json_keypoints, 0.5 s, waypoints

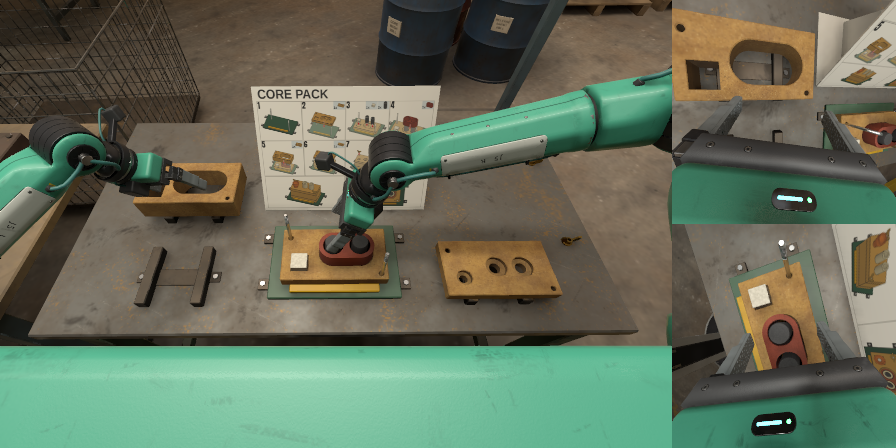R 463 1 132, -1 42 -91, 99 -10 -6, 87. L 548 338 166, 38 -29 -88, -16 -96 24, 110. Base. Head 0 57. Camera 124 1 670, 54 0 -84, 0 -100 0
{"right": {"points": [464.0, -49.1, 241.6, 409.6, 6.1, 135.4, 516.0, -4.6, 129.4]}, "left": {"points": [502.2, 371.9, 271.1, 537.3, 275.3, 181.4, 557.9, 399.7, 149.6]}, "base": [0.0, 0.0, 0.000], "head": [0.000, 0.995]}

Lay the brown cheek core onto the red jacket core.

{"right": {"points": [504.7, 17.9, 243.4, 453.8, 96.0, 149.3, 553.4, 50.8, 124.7]}, "left": {"points": [574.7, 473.7, 258.3, 588.5, 357.4, 188.2, 598.6, 470.0, 124.0]}, "head": [0.000, 0.993]}
